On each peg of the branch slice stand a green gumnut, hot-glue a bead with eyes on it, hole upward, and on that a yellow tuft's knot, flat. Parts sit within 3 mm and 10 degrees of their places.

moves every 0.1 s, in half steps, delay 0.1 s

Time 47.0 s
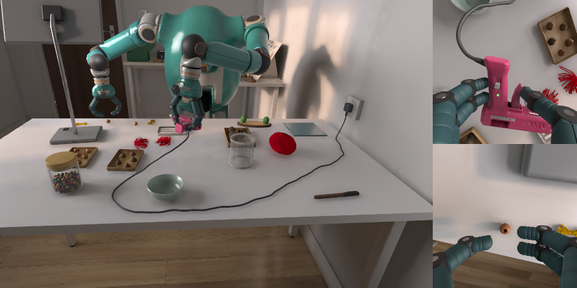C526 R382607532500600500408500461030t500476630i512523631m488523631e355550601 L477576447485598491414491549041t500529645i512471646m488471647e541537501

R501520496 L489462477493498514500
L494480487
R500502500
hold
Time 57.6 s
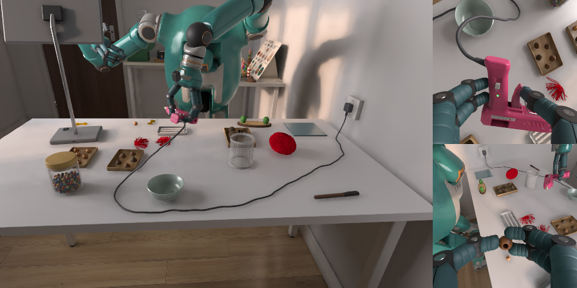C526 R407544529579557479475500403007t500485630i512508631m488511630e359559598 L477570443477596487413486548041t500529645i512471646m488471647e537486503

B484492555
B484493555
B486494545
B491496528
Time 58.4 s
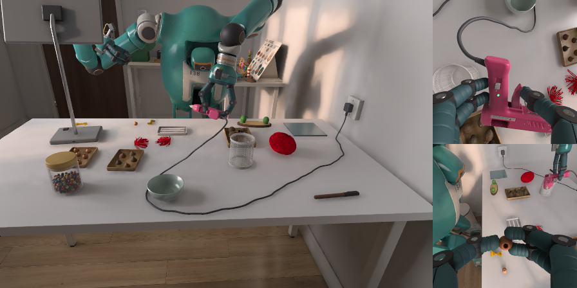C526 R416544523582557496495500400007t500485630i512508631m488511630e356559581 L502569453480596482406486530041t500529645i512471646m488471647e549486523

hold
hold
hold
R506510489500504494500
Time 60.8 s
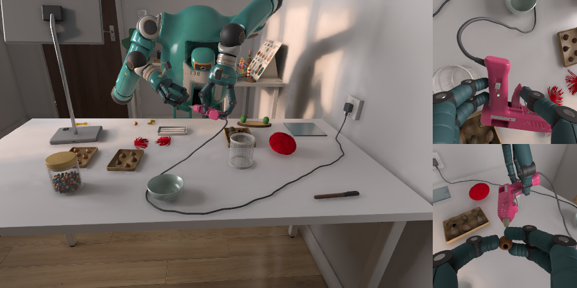C526 R475571478576553463456500410007t500485630i512507630m488511630e396585548 L502569453480596482406486530041t500529645i512471646m488471647e549486523

hold
Lt500489498i500508499m500509498
Lt500482495i500514497m500514496
Lt500478493i500517496m500518495
Lt500478492
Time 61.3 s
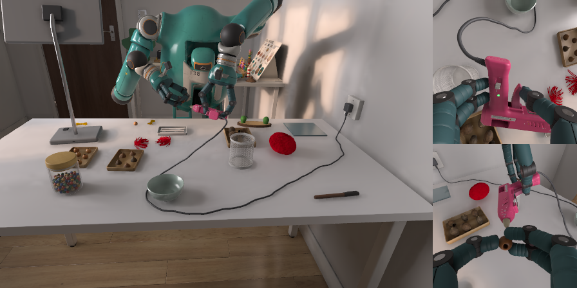C526 R475571478576553463456500410007t500485630i512507630m488511630e396585548 L502569453480596482406486530038t500527645i512472646m488473646e549486523

Lt500478492i500517495m500518495
Li500517495m500518495
hold
hold
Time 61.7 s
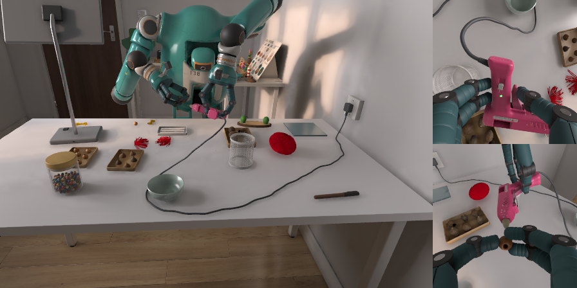C526 R475571478576553463456500410007t500485630i512507630m488511630e396585548 L502569453480596482406486530030t500523644i512476645m488476646e549486523

hold
hold
R503502497
R506502494
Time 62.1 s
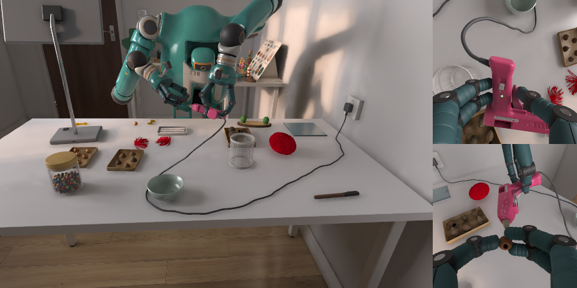C526 R475571478576553463456500410007t500485630i512507630m488511630e396585548 L502569453480596482406486530029t500523644i512477645m488477646e549486523

R512504491
R516506491
R515506493
R510504495
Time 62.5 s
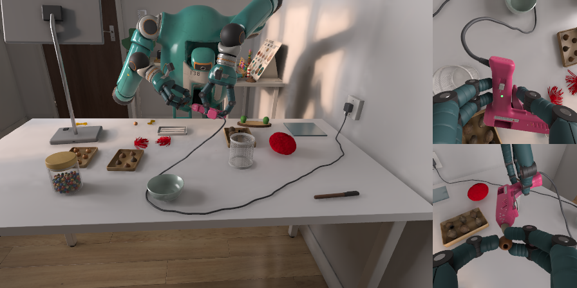C526 R477572476576553463456500410007t500485630i512507630m488511630e398585547 L502569453480596482406486530029t500523644i512477645m488477646e549486523

R505502498
hold
hold
hold
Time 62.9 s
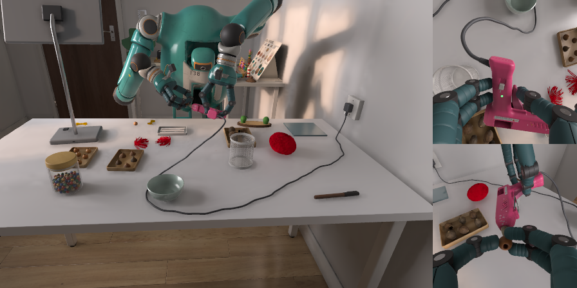C526 R478573476576553463456500410007t500485630i512507630m488511630e399585546 L502569453480596482406486530029t500523644i512477645m488477646e549486523

R497498501
R492498504
R482498508
R477500511
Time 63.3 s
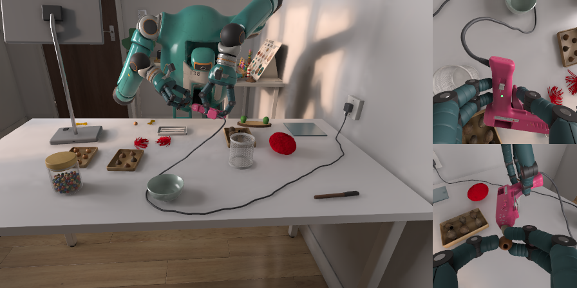C526 R477572476576553463456500410007t500485630i512507630m488511630e398585547 L502569453480596482406486530029t500523644i512477645m488477646e549486523

R476504513
R480506510
R487504506
hold
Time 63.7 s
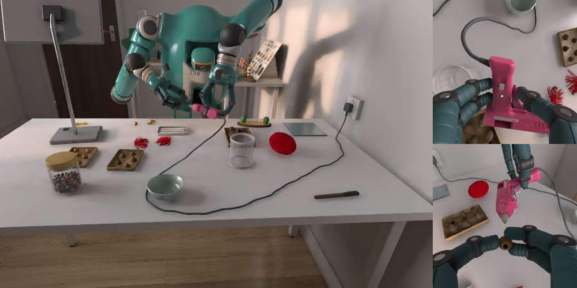C526 R472573478576553463456500410007t500485630i512507630m488511630e395585550 L502569453480596482406486530029t500523644i512477645m488477646e549486523

hold
hold
R504490506502496505500 Lt500485495i500511497m500512496
R511480517506492513500i500499500 Lt500489497i500508499m500509498
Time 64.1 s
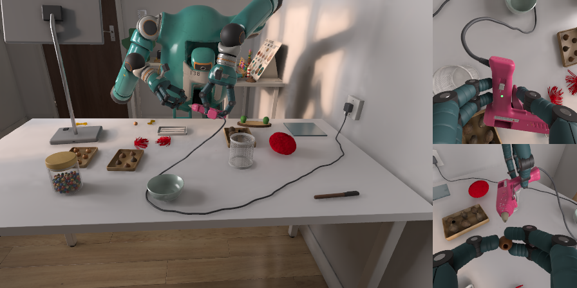C526 R472573479576553463456500410007t500485630i512507630m488511630e394585551 L502569453480596482406486530029t500523644i512477645m488477646e549486523

R526472528508486520500t500503499m500494497 Lt500491498i500506499m500507498
R539470539510482525500 Lt500492498i500505499m500506498
R555478547510482527500 Lt500492498i500505499m500506498
R570488553508482526500i500500499 Lt500493498i500505499m500506498
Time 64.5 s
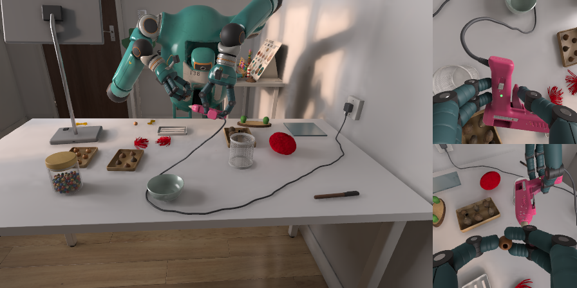C526 R479567486570567475466500406007t500485630i512508631m488511630e395580538 L502569453480596482406486530033t500525645i512475646m488475646e549486523

R580498556508482526500 Li500505499
R582502555506484524500e567466432 Lt500493498i500505499m500506498
R583508553505486523500e561458435
R583512553505484523500t500504498m500495497e561448435 Li500505499m500506499
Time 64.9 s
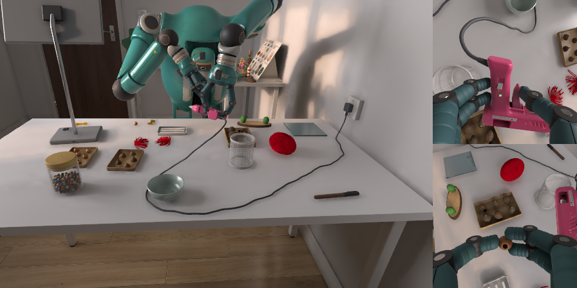C526 R496567498559580487478499402007t500485630i512508630m488511630e408573523 L502569453480596482406486530036t500527646i512474646m488474646e549486523

R584514551505484521500i500499500e566442439 Li500505499
R584518551505486521500e577448451 Lt500492498
R586522552503486520500e591460466
R584522549501486520500e592456473
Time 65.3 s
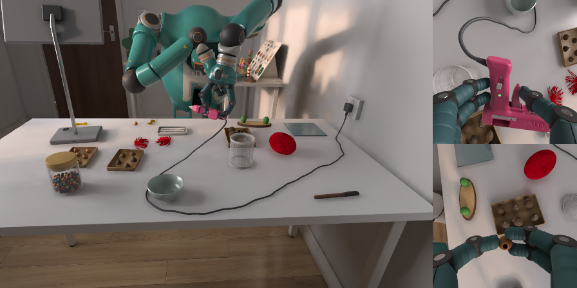C526 R515571510546589495489500401007t500485630i512508630m488511630e423561510 L502569453480596482406486530037t500527646i512473646m488473647e549486523

R584524549501486520500e597458484
R582526549501486520500e602468500 Lt500493498
R582532549501486522500
R583534547499486521500
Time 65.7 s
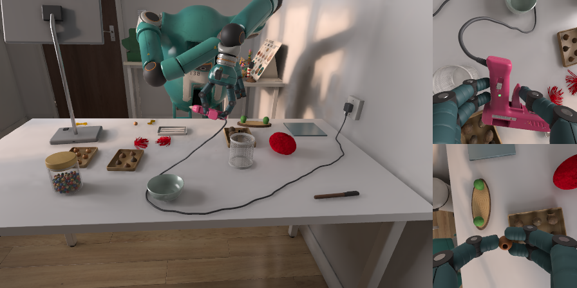C526 R533577521531595500500500400007t500485630i512508630m488511630e445553507 L502570453480596482406486530038t500528646i512473646m488473647e549486523

R582538544497486520500
R578544543496484522500
R573552539498484525500
R564556534496484524500
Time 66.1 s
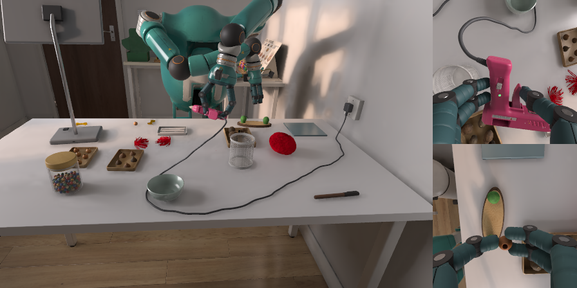C526 R552588532511599502513500401007t500485630i512508630m488511630e474546517 L502569453480596482406486530038t500528646i512473646m488473647e549486523

R547552523495486520500
R531540513497490514500
R515522505
hold
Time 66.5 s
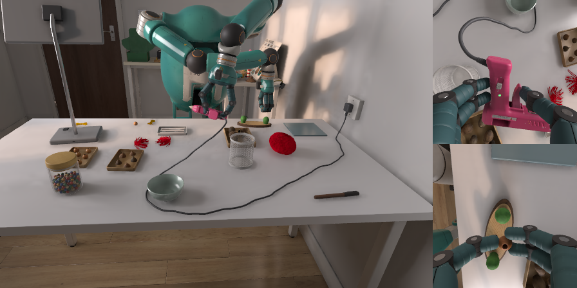C526 R559597536500600500521500402007t500485630i512508630m488511630e485543527 L502569453480596482406486530038t500528646i512473646m488473647e549486523

hold
hold
R506504502
R513508505
